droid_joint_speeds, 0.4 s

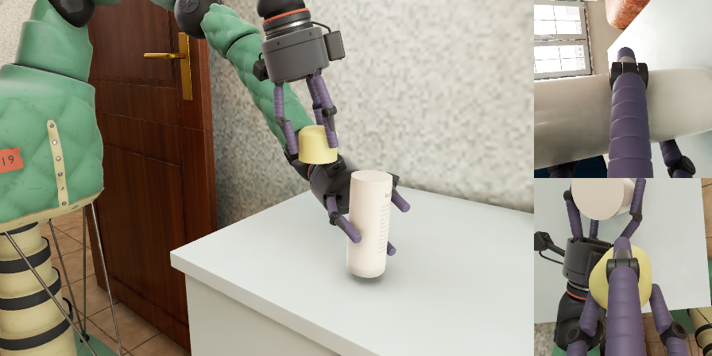R joints -29 74 10 38 -19 55 22, 687 204 194, 21 15 -97, 27 -96 -9, 54. L joints 23 58 49 29 -73 -42 -33, 791 217 78, 86 -45 -26, -43 -34 -84, 74. Torso joints 264. Camera 1012 -275 319, -63 72 -30, 76 65 -1

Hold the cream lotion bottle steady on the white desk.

[0.01, 0.02, 0.00, -0.01, 0.00, -0.02, 0.00, 0.75, 0.09, -0.45, 0.54, 0.21, 0.19, -0.16, -0.37, 0.37, 0.000]
